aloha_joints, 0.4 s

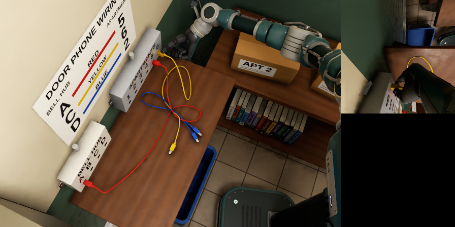R joints 8 50 2 54 104 -63 103, 536 -490 106, 85 53 -3, -9 10 -99, 0, tips 11 36 123, 16 59 126, 6 45 62, -10 43 56, -22 42 51. Torso joints 902. Base. Camera 413 199 1112, 6 -40 -91, -99 -13 -1
[0.142, 0.868, 0.033, 0.946, 1.820, -1.095, 1.801, 0.01, 0.011, 0.036, 0.123, 0.016, 0.059, 0.126, 0.006, 0.045, 0.062, -0.010, 0.043, 0.056, -0.022, 0.042, 0.051, 0.902, 0.000, 0.000, 0.000]

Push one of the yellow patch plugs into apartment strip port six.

[0.153, 0.865, 0.035, 0.940, 1.826, -1.101, 1.784, 0.00, 0.017, 0.060, 0.113, 0.021, 0.031, 0.113, 0.006, 0.045, 0.062, -0.011, 0.042, 0.056, -0.022, 0.042, 0.051, 0.902, 0.000, 0.000, 0.000]
